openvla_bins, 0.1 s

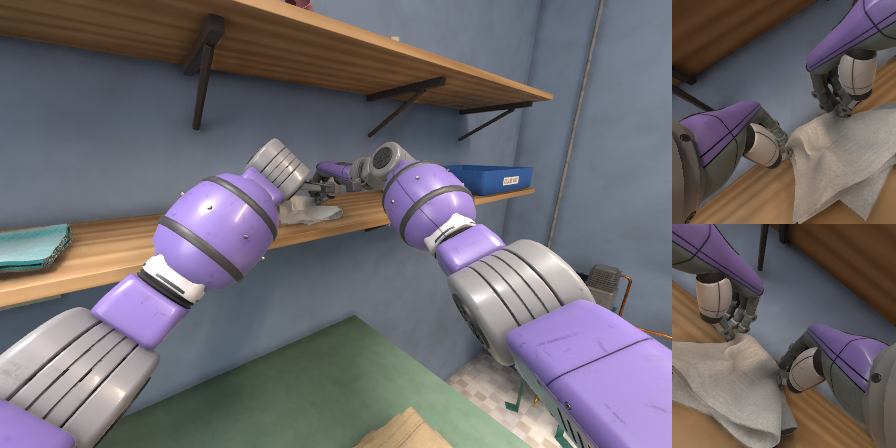R -44 -59 640, -41 61 68, -55 -76 35, 0, tips 16 45 122, 21 59 125, 4 59 124, -12 55 122. L -137 -45 587, -23 58 78, 23 81 -54, 0, tips 17 -46 122, 20 -60 126, 4 -50 122, -12 -50 121. Base. Head -8 15. Camera 637, 0 -97 -26

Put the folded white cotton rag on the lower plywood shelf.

128 128 129 128 128 128 0 128 128 128 129 128 129 128 128 128 128 128 128 128 128 128 128 128 128 0 128 128 128 128 128 128 128 128 128 128 128 128 128 128 128 128 128
